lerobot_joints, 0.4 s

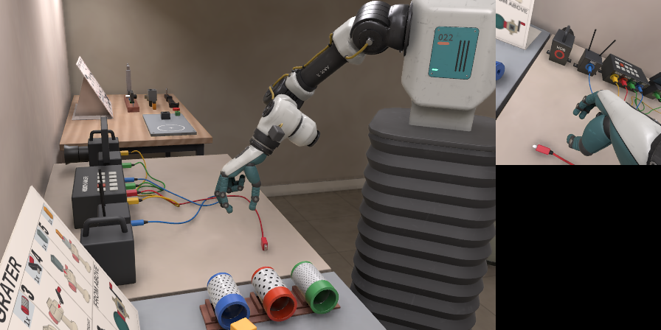R joints -31 47 132 7 -86 100, 295 -401 91, 10 16 -98, 40 -91 -10, 37, tips 15 21 125, 23 72 126, 6 73 125, -10 40 66, -21 39 59. Torso joints 417. Base. Camera 1167 -45 503, -88 -35 -32, -38 93 4
{"j1.pos": -30.6, "j2.pos": 47.3, "j3.pos": 131.9, "j4.pos": 6.9, "j5.pos": -86.2, "j6.pos": 100.1, "grip.pos": 38, "thumb_x.pos": 14.7, "thumb_y.pos": 20.9, "thumb_z.pos": 124.5, "index_x.pos": 23.5, "index_y.pos": 72.2, "index_z.pos": 125.7, "middle_x.pos": 6.1, "middle_y.pos": 73.0, "middle_z.pos": 125.1, "ring_x.pos": -9.6, "ring_y.pos": 40.1, "ring_z.pos": 65.7, "little_x.pos": -21.3, "little_y.pos": 38.9, "little_z.pos": 59.4, "t1.pos": 416.8, "forward.pos": 0.0, "left.pos": 0.0, "turn_left.pos": 0.0}

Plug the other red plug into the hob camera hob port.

{"j1.pos": -42.7, "j2.pos": 26.9, "j3.pos": 128.4, "j4.pos": -23.0, "j5.pos": -56.4, "j6.pos": 103.0, "grip.pos": 39, "thumb_x.pos": 14.5, "thumb_y.pos": 20.6, "thumb_z.pos": 124.5, "index_x.pos": 23.5, "index_y.pos": 72.3, "index_z.pos": 125.7, "middle_x.pos": 6.1, "middle_y.pos": 73.1, "middle_z.pos": 125.1, "ring_x.pos": -9.7, "ring_y.pos": 40.2, "ring_z.pos": 65.8, "little_x.pos": -20.8, "little_y.pos": 39.1, "little_z.pos": 59.2, "t1.pos": 416.8, "forward.pos": 0.1, "left.pos": 0.0, "turn_left.pos": 0.0}
